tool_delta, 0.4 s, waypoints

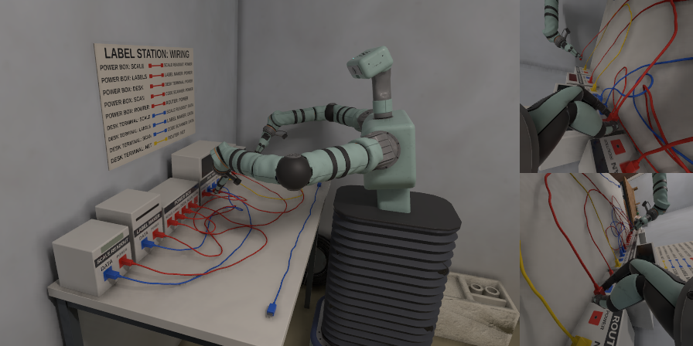R 6 473 1577, -41 90 12, -30 0 -96, 3, tips 14 27 104, 13 49 106, 5 37 56. L -133 475 1124, -41 90 13, -29 1 -96, 2, tips 13 -29 104, 13 -51 105, 6 -37 56. Base. Camera 574, 1 34 94, 100 -4 0

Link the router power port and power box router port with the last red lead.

R501500498500500500497t500505499i501495499m500500500 L501500497500500500498t499496499i501505499m500500500 B531500498
